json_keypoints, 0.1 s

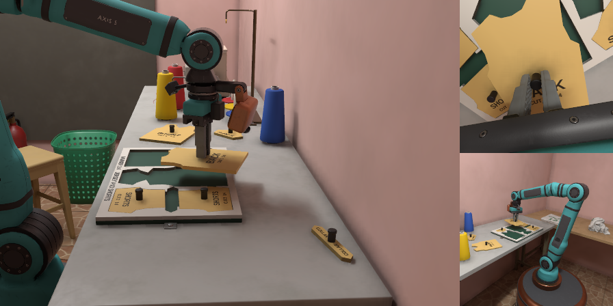R 482 -15 84, 1 0 -100, 35 94 0, 15. Camera 515 -1068 430, 2 95 -32, 100 -2 2
{"arm": {"points": [480.9, -14.6, 203.5, 475.4, -30.9, 83.5, 487.8, 1.7, 83.6]}}

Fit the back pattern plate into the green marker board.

{"arm": {"points": [444.8, 0.9, 175.8, 444.5, -8.9, 55.8, 446.5, 11.0, 55.8]}}
